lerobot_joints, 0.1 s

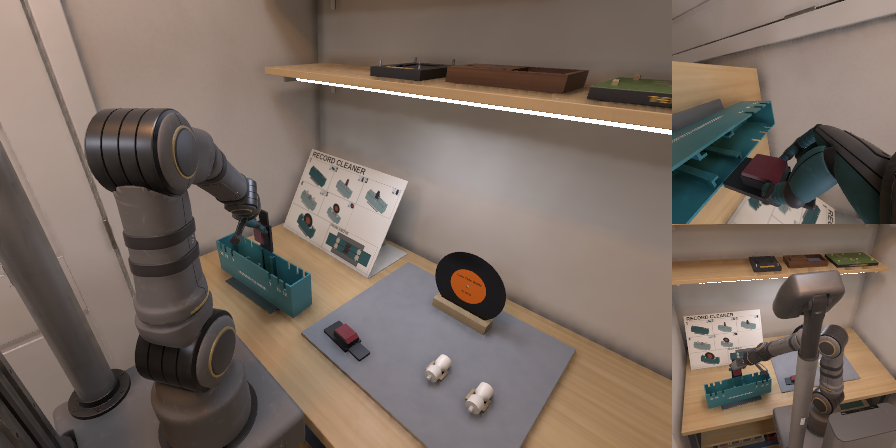R joints -34 -2 11 131 -97 -10 37, 355 322 189, 60 7 -80, -12 99 0, 19, tips 13 17 104, 12 59 105, 5 38 53. Torso joints 573. Base. Camera -15 -379 627, 59 64 -49, 74 -68 0
{"j1.pos": -33.8, "j2.pos": -1.6, "j3.pos": 10.9, "j4.pos": 130.8, "j5.pos": -96.9, "j6.pos": -10.4, "j7.pos": 37.0, "grip.pos": 23, "thumb_x.pos": 13.0, "thumb_y.pos": 17.0, "thumb_z.pos": 104.4, "index_x.pos": 12.4, "index_y.pos": 58.7, "index_z.pos": 105.4, "middle_x.pos": 5.0, "middle_y.pos": 37.7, "middle_z.pos": 52.6, "t1.pos": 572.9, "forward.pos": 0.0, "left.pos": 0.0, "turn_left.pos": 0.0}

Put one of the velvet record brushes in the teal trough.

{"j1.pos": -33.9, "j2.pos": -1.8, "j3.pos": 10.7, "j4.pos": 131.7, "j5.pos": -90.2, "j6.pos": -10.5, "j7.pos": 29.4, "grip.pos": 4, "thumb_x.pos": 13.8, "thumb_y.pos": 28.2, "thumb_z.pos": 102.3, "index_x.pos": 14.0, "index_y.pos": 48.0, "index_z.pos": 102.6, "middle_x.pos": 5.0, "middle_y.pos": 37.3, "middle_z.pos": 53.3, "t1.pos": 572.9, "forward.pos": 0.0, "left.pos": 0.0, "turn_left.pos": 0.0}
